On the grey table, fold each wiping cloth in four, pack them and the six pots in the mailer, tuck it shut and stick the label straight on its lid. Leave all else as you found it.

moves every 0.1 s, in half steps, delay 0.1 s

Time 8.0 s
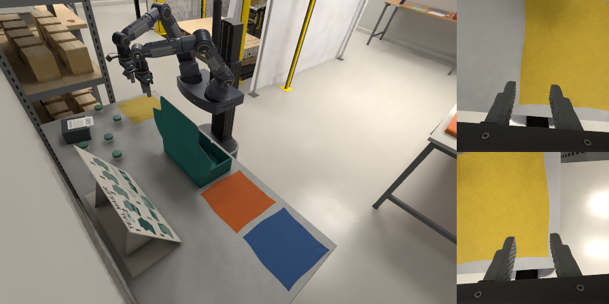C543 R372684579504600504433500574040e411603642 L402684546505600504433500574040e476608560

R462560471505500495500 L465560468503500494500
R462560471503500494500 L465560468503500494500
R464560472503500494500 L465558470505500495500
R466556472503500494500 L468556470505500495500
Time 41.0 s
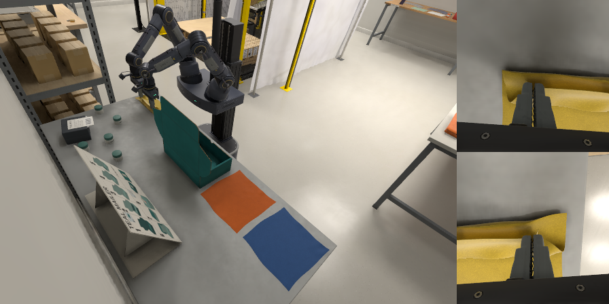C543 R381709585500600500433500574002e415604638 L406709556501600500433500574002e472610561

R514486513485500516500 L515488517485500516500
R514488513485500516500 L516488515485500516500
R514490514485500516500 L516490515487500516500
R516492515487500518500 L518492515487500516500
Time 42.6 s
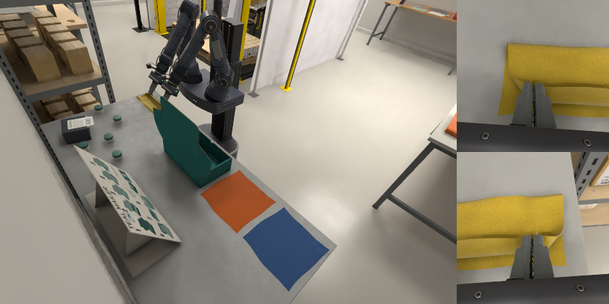C543 R393710595456580460432500574002e453597644 L418710567457581460433500574002e482594590

R512514512487500514500 L510514512487500514500
R512514512490500512500 L512516510490498512500
R512514512490500511500 L510514512490500512500
R507510507 L507508509
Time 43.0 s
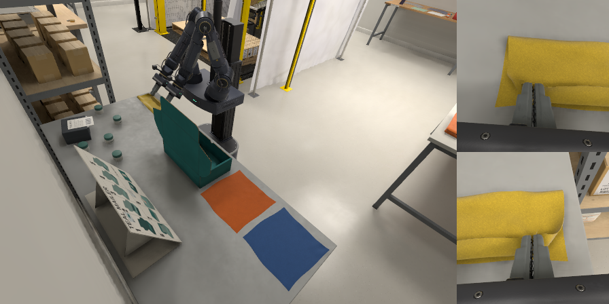C543 R395713597449572453433500574002e466605636 L421713569449572453432500574002e475597590

hold
R502500502
hold
R502500502500500500538 L502500500500500500538
hold
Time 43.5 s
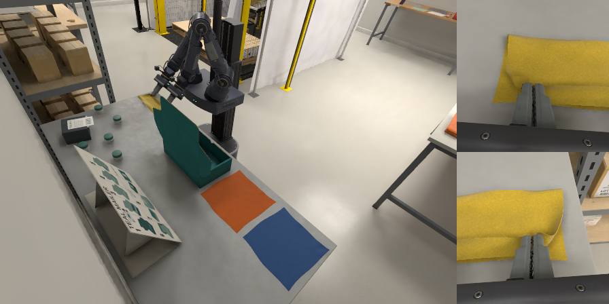C543 R396714598447569451433500574002e469608633 L421714570447569451433500574002e472598590

hold
L500500502
R500498500
hold
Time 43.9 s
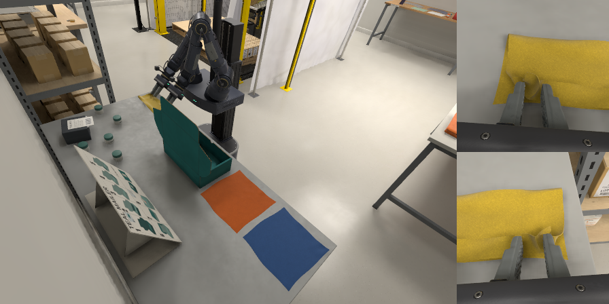C543 R396715598447569451433500574031e469608633 L421714570447569452433500574026e472598590

hold
hold
hold
hold
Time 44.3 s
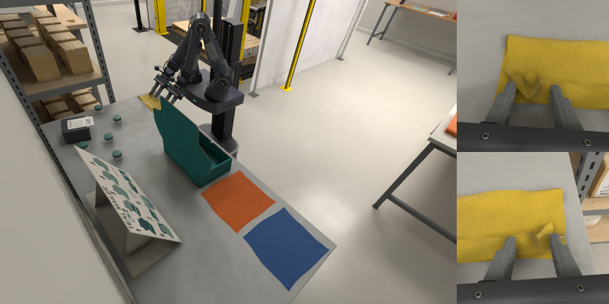C543 R396715598447569451433500574040e469608633 L421714570447569452433500574040e472598590

hold
R511490510503500496500 L511488508503500496500
R517480517507500493500 L518478515505498493500
R517474517510500491500 L520474515508498489500
R512476512510500488500 L514478513510500488500
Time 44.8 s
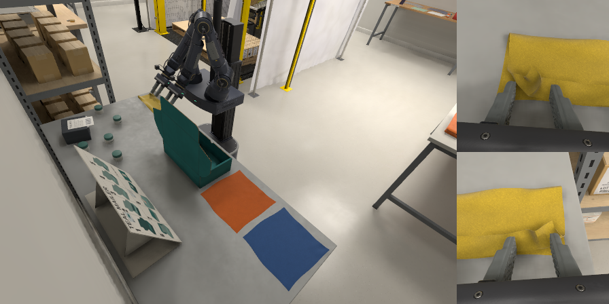C543 R398713599449572453433500574040e468604638 L423712571449572453432500574040e477596591

R507478507515500484500 L507478505515500484500e558480508
R503480505519500481500 L503478505520500479500e553484501
R502480502520500477500 L499478504522500477500e546492477
R498478500520500477500 L498480502522500477500
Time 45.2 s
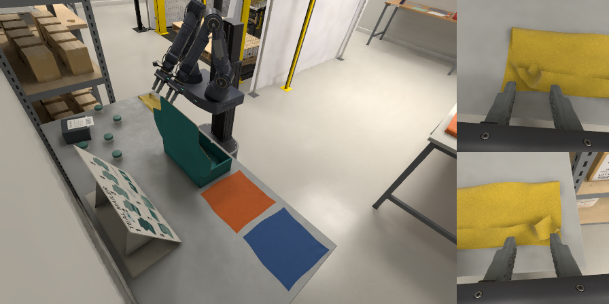C543 R399708601457581461432500574040e458595651 L425708573458581460432501573040e488592592

R496478497522500477500 L496480497520500477500
R495478495522500477500 L497480495520502477500
R491478492520502477500 L493480493522502475500
R488478490520502477500 L489480490522500475500
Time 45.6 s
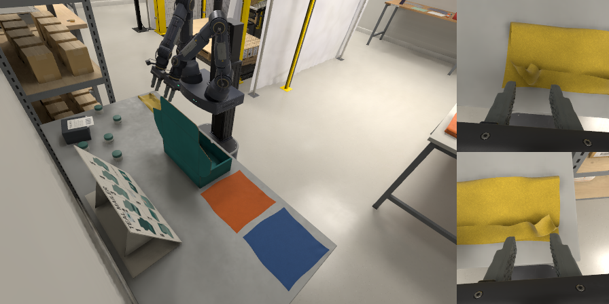C543 R398704600472592474432500574040e441591660 L424703572472592474432500574040e494593583

R482478487522500477500 L484478487520500477500
R480480485520500479500 L482480485520500479500
R489488490511500486500 L489488490513502486500
hold
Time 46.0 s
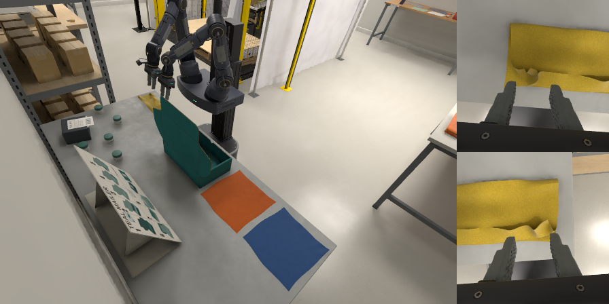C543 R395699597487599489433500574040e431592657 L421699569487599488432500573040e491595576

L502498502500500500500
hold
R498502502502500500490 L500502500500500500490
R491510505507500493500 L498510498507500493500
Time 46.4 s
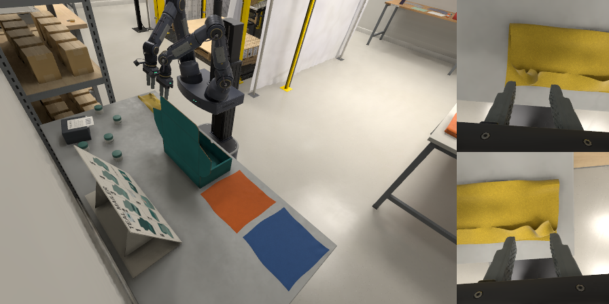C543 R395699597490599490433500574040e430592657 L420699569490599491433500574040e490596575

R485520508513500486500 L499518496513500486500
R480524509515500480500 L497524493517500481500
R480524509517500481500 L497526493517500481500
R482524509517500481500 L497524493517500481500
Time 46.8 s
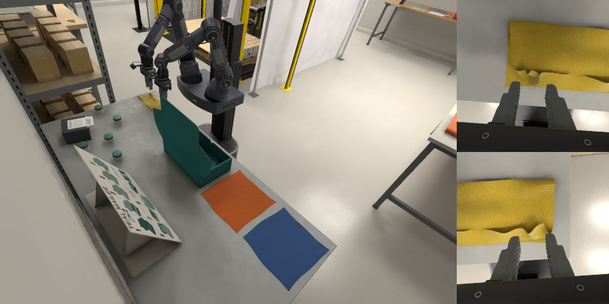C543 R392702598498600498433500574030e425595651 L419702568498600499433500574030e485599572

R484522510515500482500 L499522496515500482500
R489514506510500489500 L500514498510500489500
hold
hold
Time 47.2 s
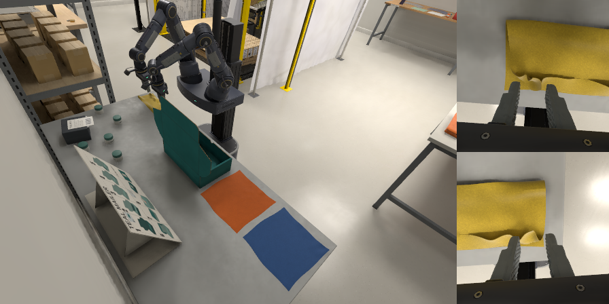C543 R388707599510599509433500574030e418600643 L419707566510599509433500574030e477604567

hold
R500510502 L498510500
R502522502 L498520500
R502528500 L500526500
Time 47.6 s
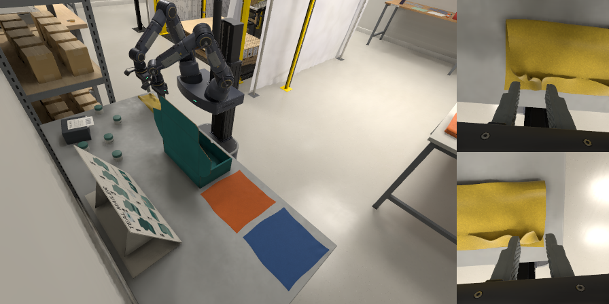C543 R388708599510599509433500574030e418600643 L419707566510599509433500574030e477604567

R502526500 L500524500
R504526501 L500524500
R504524501 L500522500
R502514502 L500514500
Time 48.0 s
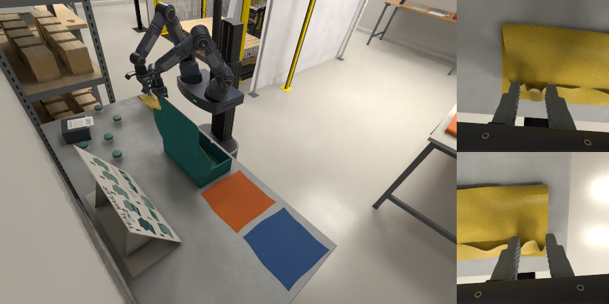C543 R388714599510599509433500574030e417602639 L418713566510599510433500574030e474606566

R502504502
hold
hold
hold
R502498500500500500485 L502498500500500500490
